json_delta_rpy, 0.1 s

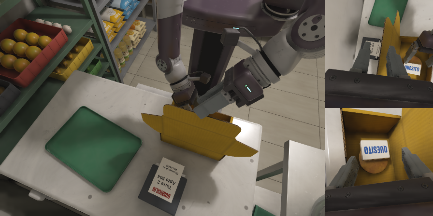R 466 9 102, 40 60 -69, 89 -5 46, 88. L 550 6 321, 35 -60 -72, -88 5 -47, 34. Base. Camera 770 -12 682, -46 -17 -87, -30 95 -3

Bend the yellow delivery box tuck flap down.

{"left": {"position": {"x": 0.3, "y": 0.1, "z": -9.4}}}
